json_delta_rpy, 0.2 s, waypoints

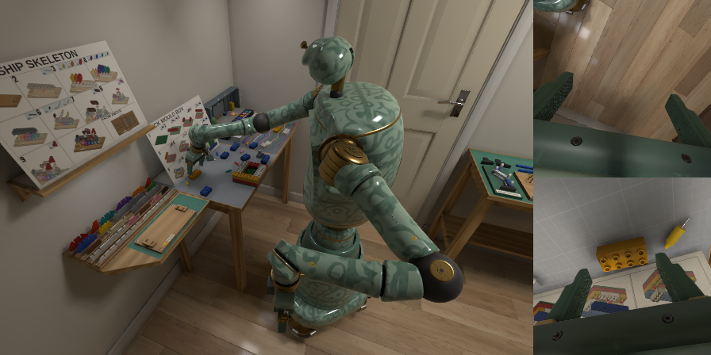R 671 -174 53, 28 -11 -95, 36 93 0, 76. L 216 470 84, 0 0 -100, 0 100 0, 110. Base. Camera 227 824 792, 8 -79 -61, -100 -10 0

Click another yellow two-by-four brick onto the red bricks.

{"right": {"position": {"x": 2.0, "y": 0.2, "z": -10.0}, "rotation": {"roll": 0.0, "pitch": 0.0, "yaw": 0.4}}, "left": {"position": {"x": 0.3, "y": -0.4, "z": -0.5}, "rotation": {"roll": 0.3, "pitch": -0.1, "yaw": 0.1}}, "base": {"forward": -0.3, "left": 0.8, "turn_left": 0.0}}
